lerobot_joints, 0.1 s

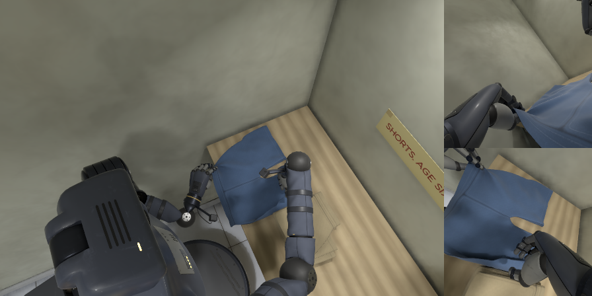R joints 52 0 -57 67 44 -92 -13, 520 31 872, -21 -45 -87, 36 79 -49, 27, tips 15 26 124, 21 68 125, 4 68 125, -13 69 122, -28 70 109. L joints -20 31 -44 106 -89 -85 118, 363 275 830, 73 39 -55, -41 -39 -82, 0, tips 15 -39 125, 21 -52 126, 2 -47 125, -12 -47 122, -27 -49 110. Torso joints 754. Base. Camera 204 -183 1916, 19 42 -89, 82 -56 -9
{"right_j1.pos": 52.1, "right_j2.pos": -0.2, "right_j3.pos": -57.5, "right_j4.pos": 67.2, "right_j5.pos": 44.5, "right_j6.pos": -91.8, "right_j7.pos": -13.3, "right_grip.pos": 28, "right_thumb_x.pos": 15.1, "right_thumb_y.pos": 25.7, "right_thumb_z.pos": 124.3, "right_index_x.pos": 20.9, "right_index_y.pos": 68.2, "right_index_z.pos": 125.1, "right_middle_x.pos": 3.8, "right_middle_y.pos": 67.9, "right_middle_z.pos": 125.3, "right_ring_x.pos": -12.8, "right_ring_y.pos": 68.6, "right_ring_z.pos": 122.0, "right_little_x.pos": -27.5, "right_little_y.pos": 70.5, "right_little_z.pos": 109.1, "left_j1.pos": -20.3, "left_j2.pos": 31.0, "left_j3.pos": -44.1, "left_j4.pos": 105.5, "left_j5.pos": -88.8, "left_j6.pos": -84.6, "left_j7.pos": 118.2, "left_grip.pos": 0, "left_thumb_x.pos": 15.3, "left_thumb_y.pos": -39.0, "left_thumb_z.pos": 124.9, "left_index_x.pos": 21.2, "left_index_y.pos": -51.8, "left_index_z.pos": 126.1, "left_middle_x.pos": 2.3, "left_middle_y.pos": -46.8, "left_middle_z.pos": 125.1, "left_ring_x.pos": -12.5, "left_ring_y.pos": -46.8, "left_ring_z.pos": 121.8, "left_little_x.pos": -27.1, "left_little_y.pos": -48.9, "left_little_z.pos": 109.5, "t1.pos": 754.0, "forward.pos": 0.0, "left.pos": 0.0, "turn_left.pos": 0.0}

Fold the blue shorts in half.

{"right_j1.pos": 54.6, "right_j2.pos": -2.0, "right_j3.pos": -60.0, "right_j4.pos": 59.9, "right_j5.pos": 45.9, "right_j6.pos": -89.2, "right_j7.pos": -17.2, "right_grip.pos": 29, "right_thumb_x.pos": 15.0, "right_thumb_y.pos": 25.8, "right_thumb_z.pos": 124.2, "right_index_x.pos": 21.0, "right_index_y.pos": 68.1, "right_index_z.pos": 124.9, "right_middle_x.pos": 4.4, "right_middle_y.pos": 68.2, "right_middle_z.pos": 125.1, "right_ring_x.pos": -13.1, "right_ring_y.pos": 67.9, "right_ring_z.pos": 121.9, "right_little_x.pos": -27.6, "right_little_y.pos": 70.9, "right_little_z.pos": 109.2, "left_j1.pos": -20.2, "left_j2.pos": 31.0, "left_j3.pos": -44.1, "left_j4.pos": 105.4, "left_j5.pos": -88.8, "left_j6.pos": -84.6, "left_j7.pos": 118.2, "left_grip.pos": 0, "left_thumb_x.pos": 20.0, "left_thumb_y.pos": -75.8, "left_thumb_z.pos": 105.5, "left_index_x.pos": 18.8, "left_index_y.pos": -28.6, "left_index_z.pos": 115.0, "left_middle_x.pos": 5.4, "left_middle_y.pos": -37.5, "left_middle_z.pos": 119.7, "left_ring_x.pos": -12.5, "left_ring_y.pos": -47.6, "left_ring_z.pos": 121.9, "left_little_x.pos": -27.1, "left_little_y.pos": -49.3, "left_little_z.pos": 109.5, "t1.pos": 754.4, "forward.pos": 0.0, "left.pos": 0.0, "turn_left.pos": 0.0}
